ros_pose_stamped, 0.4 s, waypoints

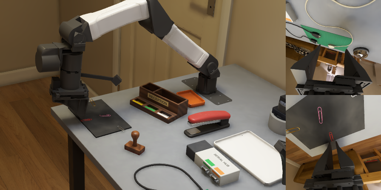R 517 -304 30, 10 -1 -99, 22 98 1, 15. L 331 323 115, 47 -21 -86, 10 98 -19, 75. Camera 1022 785 730, -48 -74 -47, -85 53 4
right_pose: {position: {x: 0.5169, y: -0.3042, z: 0.0296}, orientation: {x: 0.111, y: 0.992, z: -0.001, w: 0.052}}
right_gripper: {position: 0.0151}
left_pose: {position: {x: 0.3310, y: 0.3232, z: 0.1154}, orientation: {x: 0.027, y: 0.963, z: -0.103, w: 0.246}}
left_gripper: {position: 0.0750}

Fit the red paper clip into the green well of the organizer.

right_pose: {position: {x: 0.5080, y: -0.3034, z: 0.0316}, orientation: {x: 0.109, y: 0.994, z: 0.002, w: 0.031}}
left_pose: {position: {x: 0.3310, y: 0.3231, z: 0.1154}, orientation: {x: 0.027, y: 0.963, z: -0.103, w: 0.246}}
